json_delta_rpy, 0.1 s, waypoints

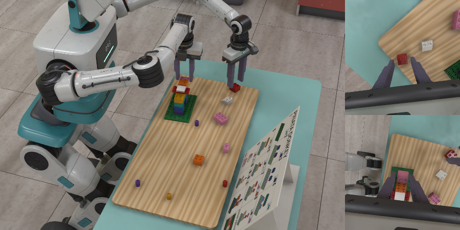R 388 149 117, 0 13 -99, 100 0 0, 40. L 574 249 55, 0 0 -100, -56 -83 0, 49. Base. Camera 733 -1436 1348, -18 73 -66, 97 24 0

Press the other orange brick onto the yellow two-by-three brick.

{"right": {"position": {"x": 2.0, "y": -7.0, "z": 19.0}, "rotation": {"roll": 0.0, "pitch": -0.1, "yaw": 0.0}}}
